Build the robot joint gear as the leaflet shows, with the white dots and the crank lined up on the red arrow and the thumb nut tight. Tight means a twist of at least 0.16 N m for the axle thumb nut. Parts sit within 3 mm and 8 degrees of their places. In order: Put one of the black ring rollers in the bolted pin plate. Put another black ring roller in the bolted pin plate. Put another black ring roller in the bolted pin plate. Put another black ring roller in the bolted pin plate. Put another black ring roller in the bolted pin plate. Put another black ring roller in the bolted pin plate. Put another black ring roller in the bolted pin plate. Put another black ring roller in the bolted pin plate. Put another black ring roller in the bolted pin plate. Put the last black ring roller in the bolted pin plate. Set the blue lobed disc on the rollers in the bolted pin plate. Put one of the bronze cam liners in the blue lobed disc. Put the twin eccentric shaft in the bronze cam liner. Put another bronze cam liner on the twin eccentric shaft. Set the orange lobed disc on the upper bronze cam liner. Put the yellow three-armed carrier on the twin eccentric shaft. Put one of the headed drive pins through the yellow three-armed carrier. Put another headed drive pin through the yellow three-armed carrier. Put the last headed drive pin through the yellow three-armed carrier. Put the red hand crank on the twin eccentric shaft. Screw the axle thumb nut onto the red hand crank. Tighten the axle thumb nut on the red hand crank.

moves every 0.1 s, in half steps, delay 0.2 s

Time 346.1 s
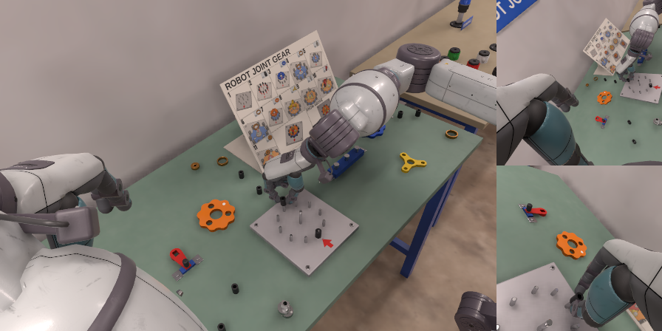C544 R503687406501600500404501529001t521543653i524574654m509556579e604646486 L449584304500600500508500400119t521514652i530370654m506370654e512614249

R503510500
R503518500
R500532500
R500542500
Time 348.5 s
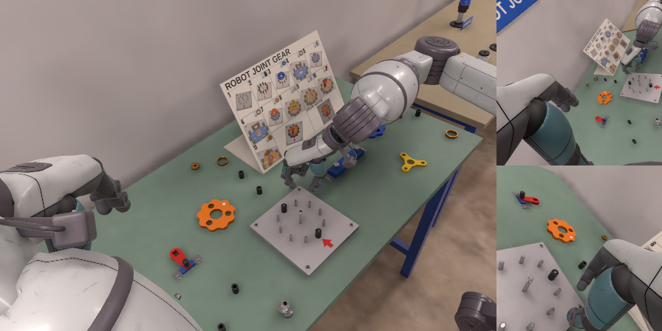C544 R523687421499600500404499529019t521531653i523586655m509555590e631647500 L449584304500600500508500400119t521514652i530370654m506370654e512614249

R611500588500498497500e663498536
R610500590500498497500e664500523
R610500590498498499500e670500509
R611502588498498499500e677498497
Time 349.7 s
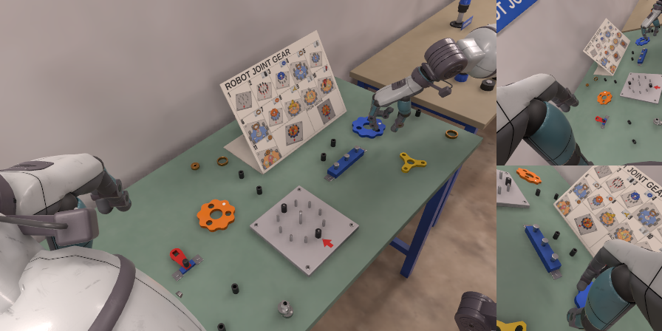C544 R592687477499600500403499524019t521531653i523586655m509554593e735643491 L449584304500600500508500400119t521514652i530370654m506370654e512614249

R607500587e596490424
R602504583500498500500e578492429
R579518564e556494445
R551532542e533500467
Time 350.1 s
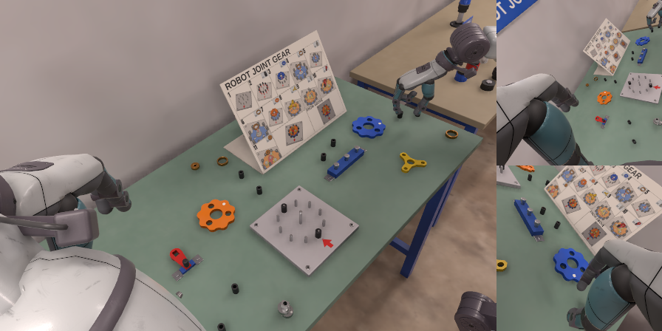C544 R615687496499600500403499523019t521531653i523586655m509554593e756641475 L449584304500600500508500400119t521514652i530370654m506370654e512614249

R523528519e514502486
Re503500497
hold
hold
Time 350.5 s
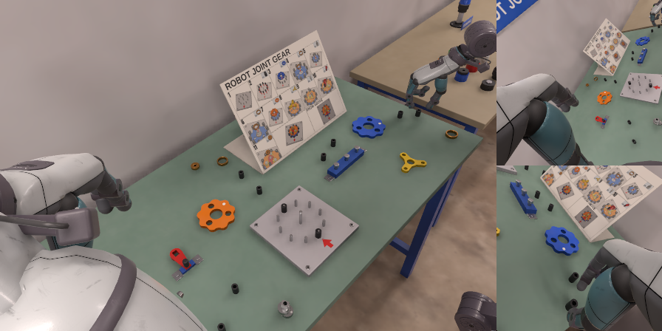C544 R625692504499600499402499522019t521531653i523586655m509554593e761641470 L449584304500600500508500400119t521514652i530370654m506370654e512614249

R500510503501502498500t500501500i500499500
R500522506t500504500i500495500
R499528504
R499526502501500498500t500504500i501495500
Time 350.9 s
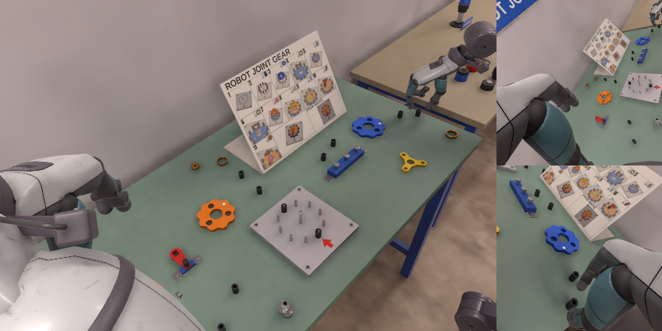C544 R625694504500600500403500523018t521531653i523585655m509554593e761641471 L449584304500600500508500400119t521514652i530370654m506370654e512614249

R500516500t500503500i501495500
Rt500503500i501495500
R500500500t500503500i500495500
Rt500504500i500495500
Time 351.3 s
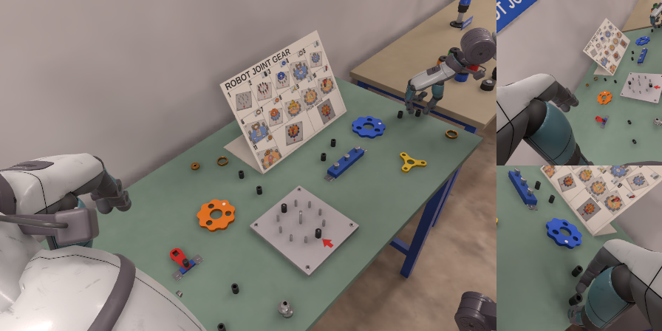C544 R625698505500600501403500523010t522536653i524579655m509554593e760640471 L449585304500600500508500400119t521514652i530370654m506370654e512614249

Ri500495500
R498498499t500504500i501495500
R489480488498498499500t499499500i500499500
R476462472500492500500t500503499i501497499m500500499
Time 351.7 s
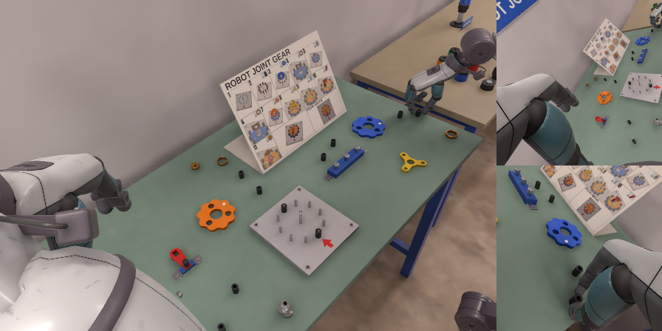C544 R624698505500600501403500523004t522539653i524573655m509554593e760640471 L449584304500600500508500400119t521514652i530370654m506370654e512614249

R448464443500482500500t501507498i501494498m500500496
R423480414500474500500t501510497i501492497
R410492398500468500500m500500496e425516565
R409494397500468500500i501491497m500500496
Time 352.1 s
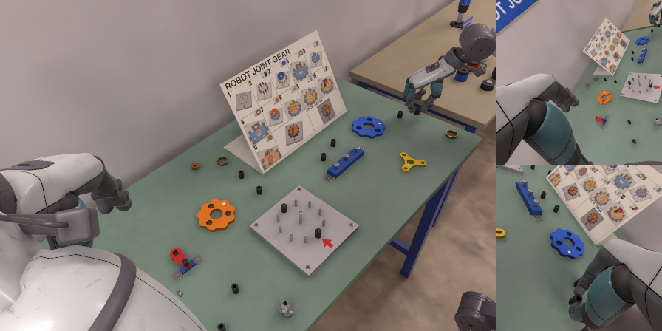C544 R617692496500600500401500514002t521540653i524572655m509554590e753641478 L450584304500600500508500400119t521514652i530370654m506370654e512614249

R407490399500468500500t501508498m500500496
R409490397497468500500m500500496
R409490397497468500500m500500496
R409492397499468502500
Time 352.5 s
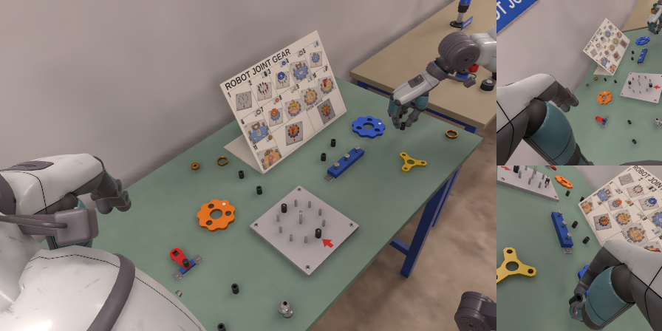C544 R598690474501600501400501491002t521541652i524572654m509554586e733644493 L449584304500600500508500400119t521514652i530370654m506370654e512614249

R410492398500468500500t502508498i501492498m500500496e363506554
R410492398500470500500e356500547
R409490397499470502500
R409492397499468502500m500501498
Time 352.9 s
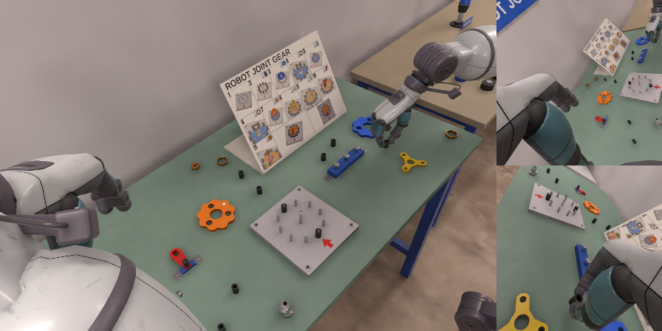C544 R579688452501600501405501468002t521541653i524572655m509554581e704646504 L449584304500600500508500400119t521514652i530370654m506370654e512614249

R409490400499468502500e341506515
R410490398499468502500e340502504
R410490398500468500500e340498494
R409492397500470500500e344498484
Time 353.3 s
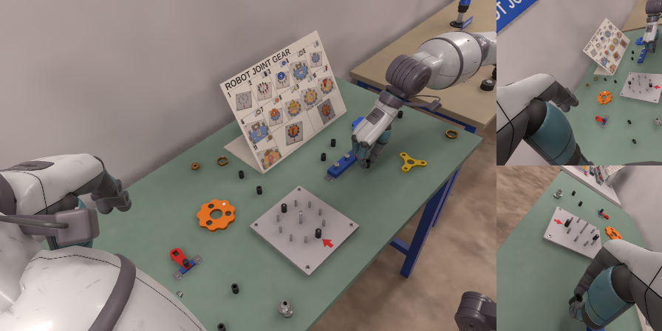C544 R559686430501600501415501447002t522541653i524572655m509555579e670647508 L449585304500600500508500400119t521514652i530370654m506370654e512614249

R409490397499470502500e349498472
R410492398499468502500e350502460
R410492398499468502500e355504452
R407492399500470503500e359502441
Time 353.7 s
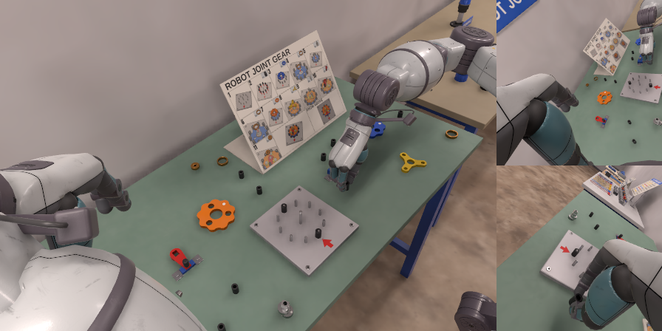C544 R540684408501600501430501429002t522541653i524572655m509555579e636646502 L449584304500600500508500400119t521514652i530370654m506370654e512614249

R409490400500470503500e366500432
R415496405499470502500e379504430
R440514431499478502500
R468534463499490502500
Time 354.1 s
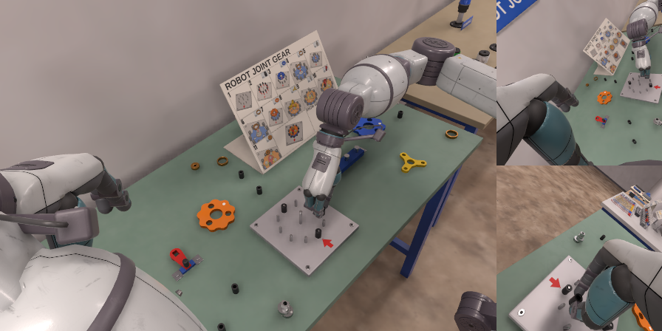C544 R521682387501600501448501415002t522541653i524572655m509555579e607646488 L449584304500600500508500400119t521514652i530370654m506370654e512614249

R488526490
hold
hold
hold
